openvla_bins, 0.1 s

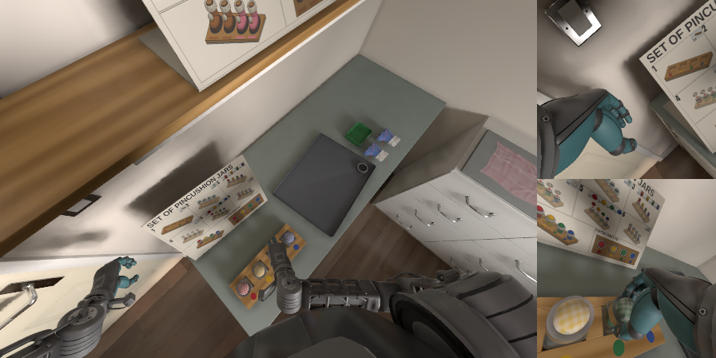R 24 304 728, 0 37 93, -19 -91 36, 50, tips 14 14 124, 24 78 125, 6 79 125, -10 42 58. L -449 305 592, -2 37 93, 58 76 -29, 29, tips 15 -25 124, 24 -69 125, 6 -69 126, -10 -40 66. Base. Head -19 69. Camera 871, 0 -36 -93

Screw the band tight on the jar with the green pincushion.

128 128 128 128 135 146 94 128 126 129 128 129 128 128 130 129 128 128 128 128 128 128 128 128 128 78 128 128 128 128 128 128 128 128 128 128 128 128 128 128 128 128 128
